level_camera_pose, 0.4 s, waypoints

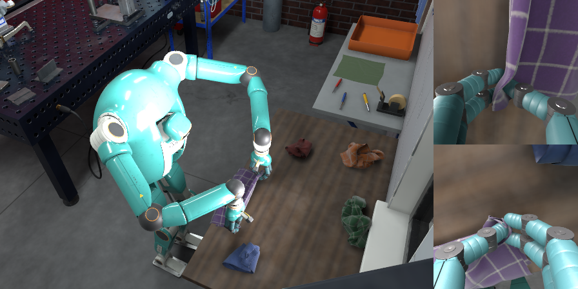R 19 1273 830, 1 100 0, -65 0 -76, 0, tips 0 -6 142, 12 6 145, -12 4 144. L 138 1272 1094, 0 100 0, -90 0 43, 0, tips 0 5 142, 12 -8 145, -12 -8 145. Base. Camera 2078, -3 70 71, 100 4 0
R505818457501600500435500424000t500500500i500500500m500500500 L534818523500600500410500543000t500500500i500500500m500500500 B500500500

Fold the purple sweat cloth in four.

R504818456501600500431500428009t500491503i500508502m500510503 L535818523500600500410500543009t500511503i500494501m500494501
